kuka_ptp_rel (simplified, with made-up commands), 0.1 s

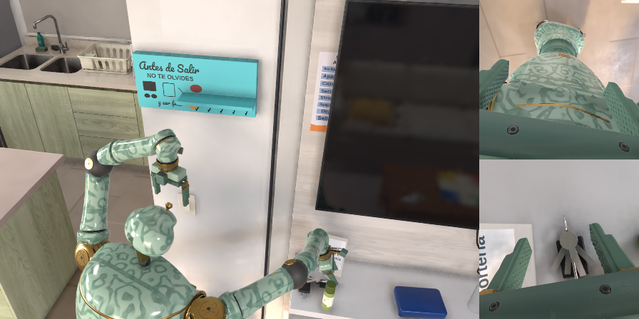R joints 101 31 -124 46 -115 79 67, 659 -445 58, 17 -42 -89, -93 -36 -1, 68. L joints 159 17 -89 83 -89 146 -160, 280 56 522, 0 0 -100, 0 -100 0, 110. Torso joints 324. Camera -525 -694 1404, 71 43 -56, 52 -85 1

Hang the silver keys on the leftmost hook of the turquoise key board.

R: PTP_REL {A1 0.23, A2 1.33, A3 -0.37, A4 3.35, A5 -1.00, A6 -0.58, A7 2.57}
